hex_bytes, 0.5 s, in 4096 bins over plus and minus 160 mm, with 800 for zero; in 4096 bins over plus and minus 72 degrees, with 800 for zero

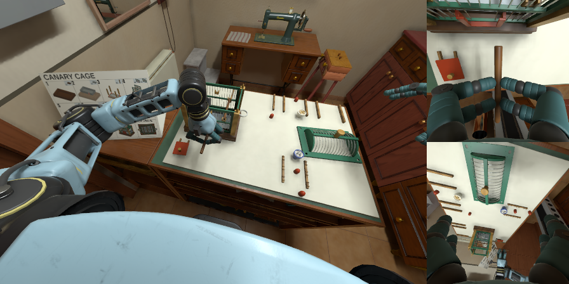R 539 302 279, -44 89 10, -5 9 -99, 112, tips 19 -79 123, 19 79 122, -19 79 123, -19 -79 123. L -24 435 285, 12 99 -2, 96 -12 -25, 4, tips 19 10 108, 19 -10 108, -19 -10 108, -19 10 108. Base. Head 14 57. Camera 563, 0 84 54, 100 0 0

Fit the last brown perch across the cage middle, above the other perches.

7F5802800800800800000800800800800800800800800800800800800CDE7464D76C08127E7FFF800800800800800800800800800800800800800800800800800
